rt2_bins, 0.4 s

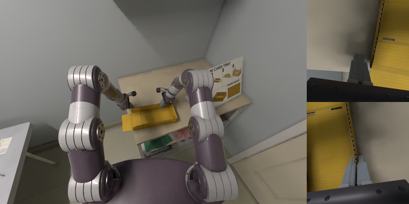R 538 -61 37, -4 41 -91, 98 19 5, 6. L 525 152 45, 28 -29 -91, -95 -17 -24, 0. Base. Camera 19 0 737, 62 -1 -79, -1 -100 0

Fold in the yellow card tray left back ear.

0 130 129 128 128 129 118 255 136 128 128 128 128 121 255 128 128 128
